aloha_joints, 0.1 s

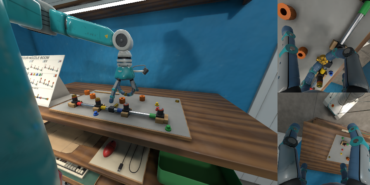R joints 123 34 -79 78 123 -98 -18, 418 -21 360, 0 0 -100, 0 100 0, 126, tips 0 -73 123, 72 0 123, 0 72 123, -72 0 123. L joints 64 92 -70 123 -89 76 -33, 365 394 86, 0 1 -100, 19 -98 -1, 16, tips 0 15 111, 85 0 118, 0 -14 111, -80 0 120. Torso joints 419. Base. Head 47 19. Camera 141 68 234, 64 69 -33, 73 -68 0
[1.114, 1.603, -1.227, 2.146, -1.550, 1.320, -0.578, 0.13, 0.000, 0.015, 0.111, 0.085, 0.000, 0.118, 0.000, -0.014, 0.111, -0.080, 0.000, 0.120, 2.145, 0.592, -1.383, 1.353, 2.149, -1.705, -0.320, 1.00, 0.000, -0.073, 0.123, 0.072, 0.000, 0.123, 0.000, 0.072, 0.123, -0.072, 0.000, 0.123, 0.419, 0.000, 0.000, 0.000, 0.820, 0.331]

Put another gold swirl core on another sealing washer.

[1.183, 1.604, -1.292, 2.269, -1.561, 1.308, -0.449, 0.01, 0.000, 0.012, 0.109, 0.087, 0.000, 0.116, 0.000, -0.008, 0.108, -0.079, 0.000, 0.120, 2.149, 0.592, -1.382, 1.348, 2.150, -1.710, -0.322, 1.00, 0.000, -0.073, 0.123, 0.072, 0.000, 0.123, 0.000, 0.072, 0.123, -0.072, 0.000, 0.123, 0.417, 0.000, 0.000, 0.000, 0.820, 0.332]
